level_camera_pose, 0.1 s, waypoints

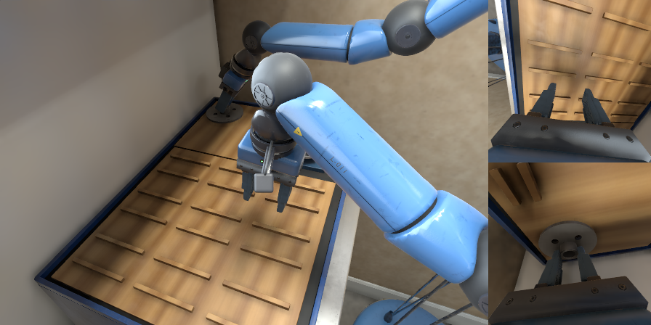R -84 435 795, -46 87 19, -38 0 -92, 31. L 14 395 380, -10 99 9, -92 -13 38, 52. Base. Camera 476, -4 64 77, 100 6 0
R479609449454587519462500408031 L504599345490599509408487538052 B500500500

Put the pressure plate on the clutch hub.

R479607449454587518463500407021
